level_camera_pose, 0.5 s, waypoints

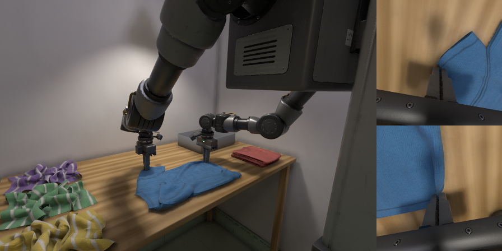R 100 377 914, 0 100 0, -62 0 79, 3. L -188 377 810, 0 100 0, 62 0 -79, 2. Base. Camera 391, 0 21 98, 100 -2 0
R525594478500600500438500579003 L453594452500600500562500421002 B500500500

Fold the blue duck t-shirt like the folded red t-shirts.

R526592478497600503438496578006 L454588450497600503562504422000
